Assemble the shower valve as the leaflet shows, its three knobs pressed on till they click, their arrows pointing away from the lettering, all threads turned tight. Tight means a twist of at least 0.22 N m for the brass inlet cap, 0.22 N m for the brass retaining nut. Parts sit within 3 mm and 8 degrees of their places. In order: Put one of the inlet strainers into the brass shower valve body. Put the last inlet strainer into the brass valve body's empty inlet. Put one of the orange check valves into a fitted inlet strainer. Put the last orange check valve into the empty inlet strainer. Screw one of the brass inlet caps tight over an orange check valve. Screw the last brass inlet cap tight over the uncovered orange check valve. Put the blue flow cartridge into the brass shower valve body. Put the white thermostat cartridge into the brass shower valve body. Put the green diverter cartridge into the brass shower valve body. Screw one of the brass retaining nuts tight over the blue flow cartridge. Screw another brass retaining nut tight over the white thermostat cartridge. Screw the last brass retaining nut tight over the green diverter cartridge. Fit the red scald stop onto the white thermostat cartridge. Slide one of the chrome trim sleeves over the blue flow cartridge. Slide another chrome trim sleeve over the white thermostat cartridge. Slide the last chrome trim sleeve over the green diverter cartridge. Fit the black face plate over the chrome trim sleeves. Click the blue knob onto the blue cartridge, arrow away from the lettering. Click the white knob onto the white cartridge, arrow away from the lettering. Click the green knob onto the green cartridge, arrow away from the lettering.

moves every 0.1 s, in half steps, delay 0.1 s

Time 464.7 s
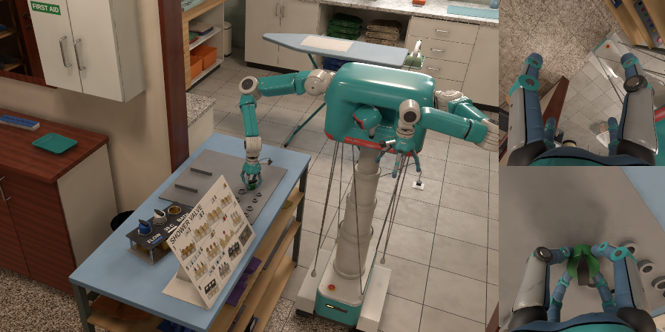C533 R510825711500600500457500410036t500477623i525500623m500526623r476500623e506733773 L641736622501600500407501537126t500573623i573500623m500427623r427500623e711697614

Ri469500482
hold
Rt500523488
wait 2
R498474499500496500500
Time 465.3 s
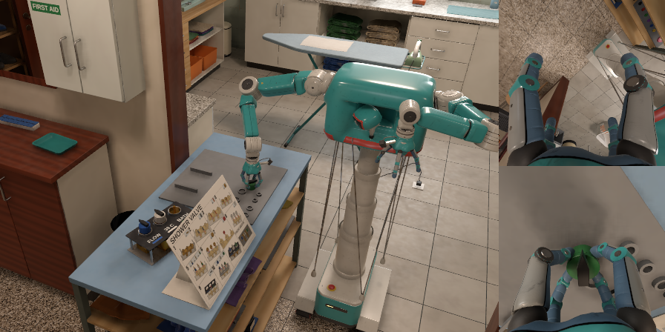C533 R510825711500600500457500410034t500478623i525500622m500526623r477500622e506733773 L641736622501600500407501537126t500573623i573500623m500427623r427500623e711697614

R489452496500486500500
R463446490500458500500
R439452482500430500500
R423456477500416500500
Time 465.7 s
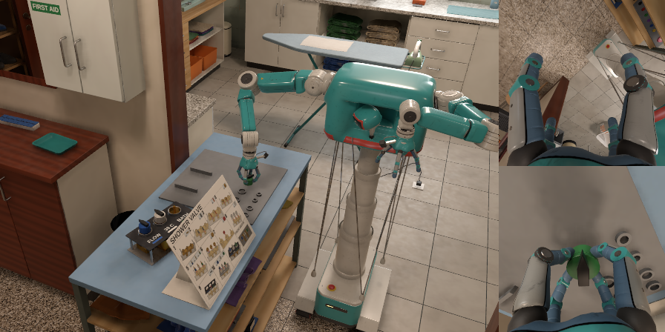C533 R505816710499600500478500402034t500478623i525500622m500526623r477500622e504726772 L641736622501600500407501537126t500573623i573500623m500427623r427500623e711697614

R419458478503412499500
R421460478502412501500
R421460476500410500500
R421460476500410500500
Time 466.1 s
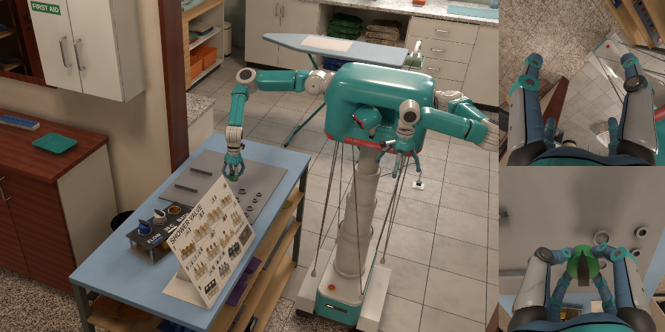C533 R488808704500600500541500409034t500478623i525500622m500526623r477500622e502721768 L641736622501600500407501537126t500573623i573500623m500427623r427500623e711697614

R421460476500410500500
R421460476501410503500
R421460476501410503500
R423462477502412501500
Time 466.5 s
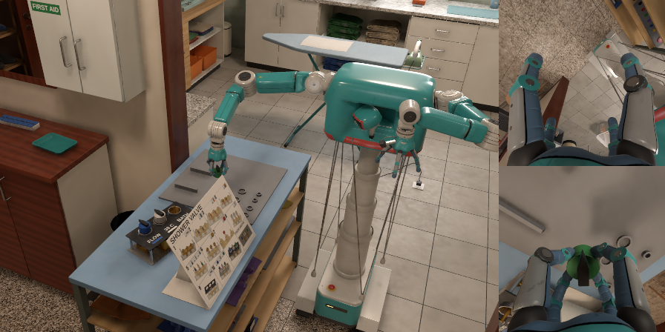C533 R470800699500600500589500454034t500478623i525500622m500526623r477500622e501721761 L641736622500600500407501537126t500573623i573500623m500427623r427500623e711697614

R429466479500418500500
R446472485500436500500
R465480491500456500500
R484488497499476502500
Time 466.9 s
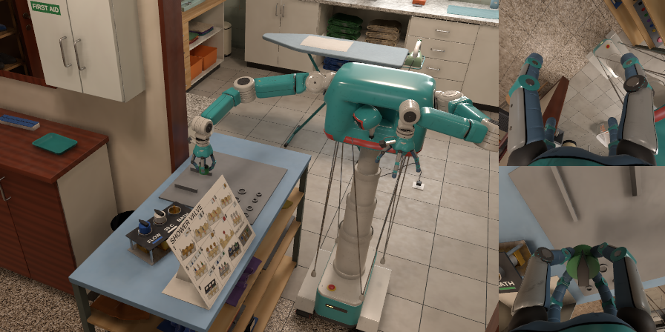C533 R456794694501600500600499506034t500478623i525500622m500526623r477500622e500724751 L641736622501600500407501537126t500573623i573500623m500427623r427500623e711697614

hold
R499496502
hold
hold
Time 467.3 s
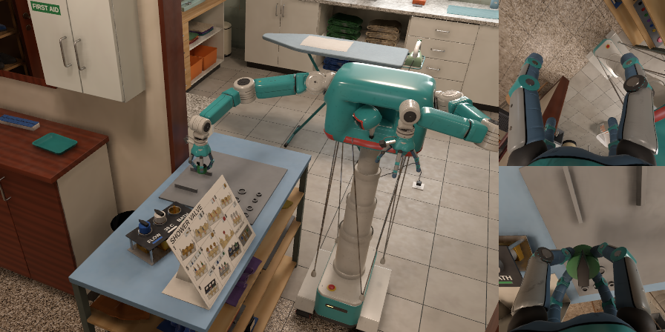C533 R455793694500600500599500513034t500478623i525500622m500526623r477500622e500724749 L641736622501600500407501537126t500573623i573500623m500427623r427500623e711697614

B506500500
B518500500
B531500500
R498502493503500499500 B542500500
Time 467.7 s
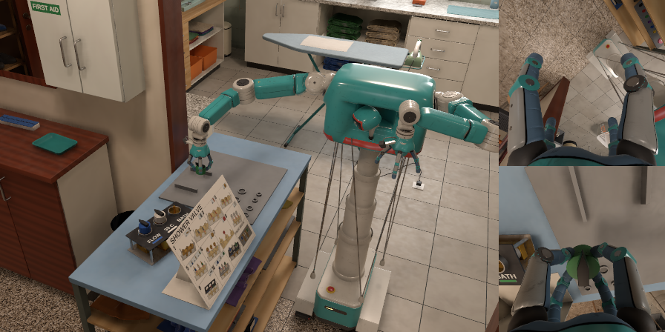C533 R452793688499600499599501513034t500478623i525500622m500526623r477500622e497724742 L639736616500600500407501537126t500573623i573500623m500427623r427500623e708697607

B552500500
B558500500
B561500500
B562500501
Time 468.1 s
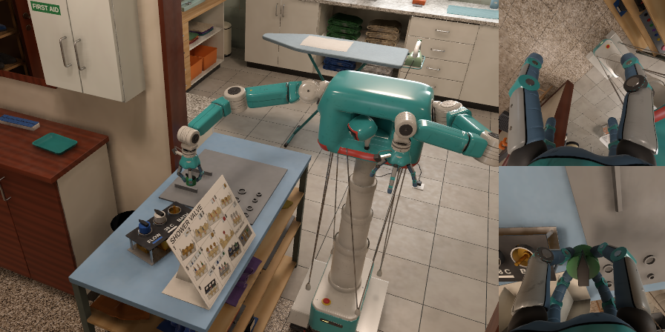C533 R443793665500600500599500513034t500478623i525500622m500526623r477500622e488724720 L629736592501600500407501537126t500573623i573500623m500427623r427500623e699697585

B560500501
B554500501
B545500501
B534500501
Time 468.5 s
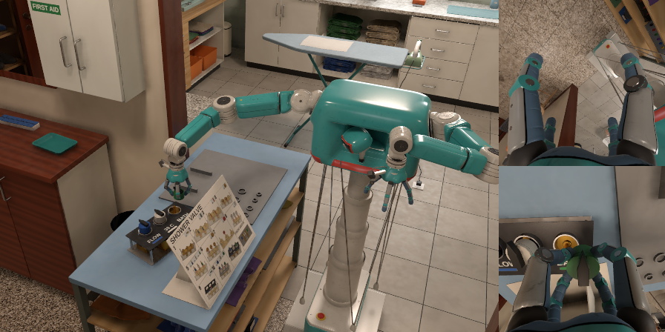C533 R434793643500600501599500513034t500478623i525500622m500526623r477500622e479724698 L620736570501600500407501537126t500573623i573500623m500427623r427500623e691697564

B521500501
hold
hold
hold
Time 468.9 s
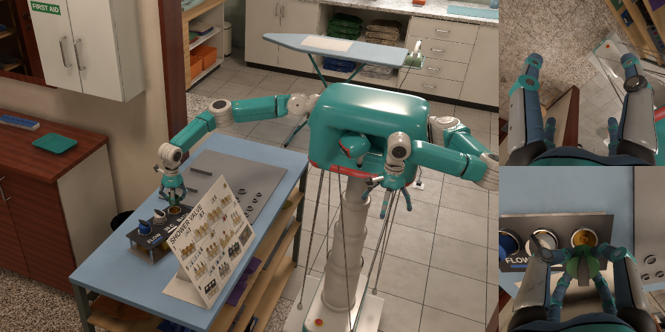C533 R433793638500600500599500513034t500478623i525500622m500526623r477500622e477724693 L619736566501600500407501537126t500573623i573500623m500427623r427500623e689697559

hold
Ri469501483m501468482r529501483
Ri469501483m501468482r529501483
Ri469501483m501468482r530501483
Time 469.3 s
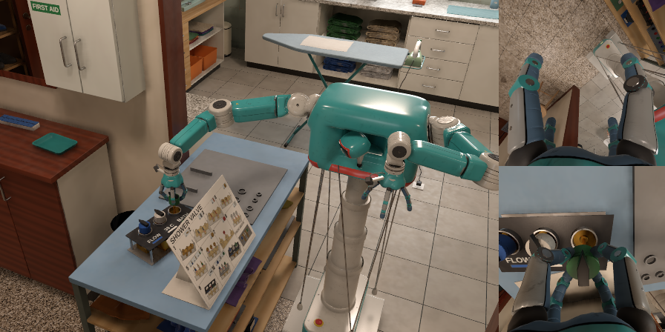C533 R433793638500600500599500513034t500478623i524500622m500526623r477500622e477724693 L619736566501600500407501537126t500573623i573500623m500427623r427500623e689697559

Ri469501483m501468482r530501483
Ri469501483m501468482r530501483
Ri469501483m501468482r530501483
R499500504i469501483m501468482r530501483
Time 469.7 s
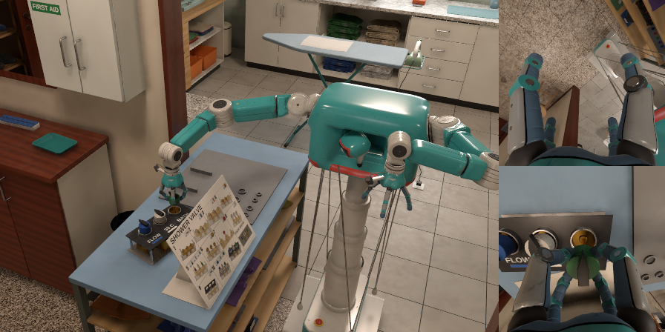C533 R433793638500600500599500513034t500478623i525500622m500526623r477500622e477724693 L619736566501600500407501537126t500573623i573500623m500427623r427500623e689697559

R495506509499502497500i469501483m501468482r530501483
R492514510497504497500i469501483m501468482r530501483
R496518505i469501483m501468482r530501483
R499520502i469502483m501468482r530501483
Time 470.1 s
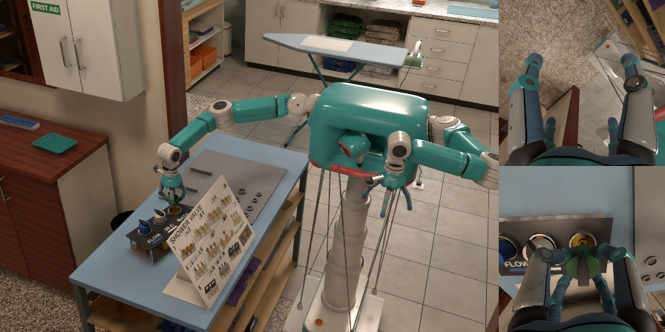C533 R431796639501600499599499511034t500478623i525500622m500526623r477500622e478726693 L619736566501600500407501537126t500573623i573500623m500427623r427500623e689697559

R501522503i469502483m501468482r530502483
R501524503i469502483m501468482r530502483
R501526503i469502483m501468482r530502483
R499522502i469502483m501468482r530502483
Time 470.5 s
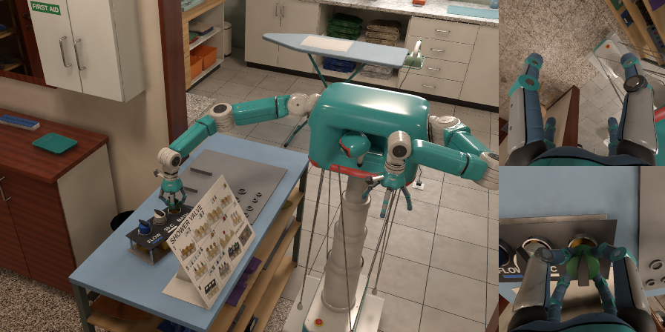C533 R432802639502600499599499511034t500478623i524500622m500526623r477500622e478729692 L619736566501600500407501537126t500573623i573500623m500427623r427500623e689697559

R501512503t500522489i469502483m501468482r530502483
Ri469502483m501467481r530502483
Ri469502483m501468482r530502483
R499496502i469502483m501468481r530502483
